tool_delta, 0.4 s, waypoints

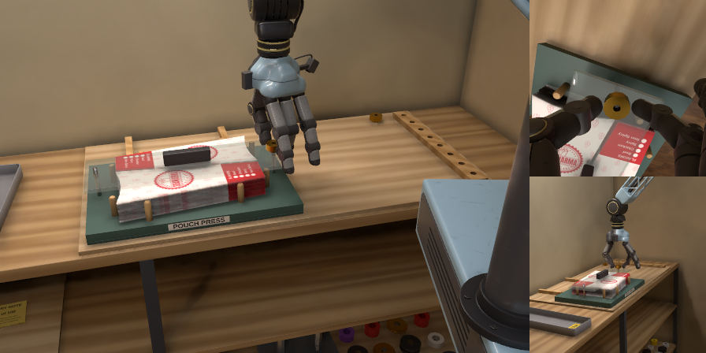R 12 478 1000, 0 100 0, 52 0 -85, 34, tips 0 -30 175, 30 95 177, 0 27 177, -30 98 175. Camera 582, -1 49 87, 100 1 0

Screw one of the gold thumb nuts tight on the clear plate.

R501500500500500458503t500499501i500525484m500502501r500520487
